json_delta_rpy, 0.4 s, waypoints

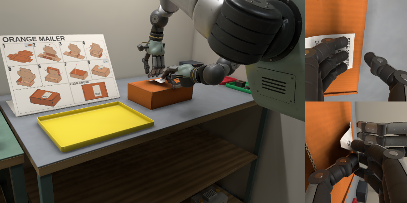R 586 31 114, 96 15 -25, 25 4 97, 0, tips 0 -5 144, 23 2 145, 0 8 147, -23 0 144. L 687 57 116, 14 4 -99, 98 14 14, 24, tips 0 22 145, 23 -21 147, 0 -20 147, -23 -20 147. Base. Camera -260 649 367, 79 -51 -33, -53 -85 5

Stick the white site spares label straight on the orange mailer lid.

{"right": {"position": {"x": -0.2, "y": 0.2, "z": 0.0}, "rotation": {"roll": 0.0, "pitch": 0.1, "yaw": 0.0}, "thumb": {"thumb_x": 0.0, "thumb_y": 6.6, "thumb_z": -3.4}, "index": {"index_x": 0.0, "index_y": 0.1, "index_z": -0.1}, "middle": {"middle_x": 0.0, "middle_y": -12.0, "middle_z": -5.4}, "ring": {"ring_x": 0.0, "ring_y": 0.2, "ring_z": 0.0}}, "left": {"position": {"x": 0.9, "y": -14.0, "z": -22.4}, "rotation": {"roll": -0.1, "pitch": -0.2, "yaw": 0.0}, "grip": 0.18, "thumb": {"thumb_x": 0.0, "thumb_y": -0.3, "thumb_z": 0.5}, "index": {"index_x": 0.0, "index_y": -0.1, "index_z": 0.3}, "middle": {"middle_x": 0.0, "middle_y": 0.1, "middle_z": 0.0}, "ring": {"ring_x": 0.0, "ring_y": 0.0, "ring_z": -0.6}}, "base": {"forward": 0.0, "left": -0.1, "turn_left": 0.0}}
